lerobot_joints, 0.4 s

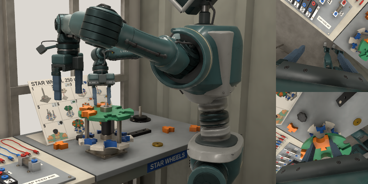R joints 86 35 -90 88 -77 83 104, 475 -114 193, -18 23 -96, -79 -61 0, 47. L joints 133 66 -122 118 -72 90 -133, 378 300 311, 0 0 -100, 1 -100 0, 110. Torso joints 490. Base. Camera -240 1282 527, 36 -91 -18, -93 -37 1
{"right_j1.pos": 85.6, "right_j2.pos": 34.9, "right_j3.pos": -89.5, "right_j4.pos": 87.8, "right_j5.pos": -77.1, "right_j6.pos": 83.2, "right_j7.pos": 104.1, "right_grip.pos": 43, "left_j1.pos": 133.4, "left_j2.pos": 66.0, "left_j3.pos": -122.4, "left_j4.pos": 117.8, "left_j5.pos": -71.7, "left_j6.pos": 90.1, "left_j7.pos": -132.6, "left_grip.pos": 100, "t1.pos": 489.6, "forward.pos": 0.0, "left.pos": 0.0, "turn_left.pos": 0.0}

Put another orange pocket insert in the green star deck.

{"right_j1.pos": 85.5, "right_j2.pos": 34.9, "right_j3.pos": -89.6, "right_j4.pos": 87.8, "right_j5.pos": -77.1, "right_j6.pos": 83.2, "right_j7.pos": 104.1, "right_grip.pos": 53, "left_j1.pos": 133.4, "left_j2.pos": 66.0, "left_j3.pos": -122.4, "left_j4.pos": 117.8, "left_j5.pos": -71.7, "left_j6.pos": 90.1, "left_j7.pos": -132.6, "left_grip.pos": 100, "t1.pos": 489.5, "forward.pos": -0.1, "left.pos": 0.4, "turn_left.pos": 0.0}
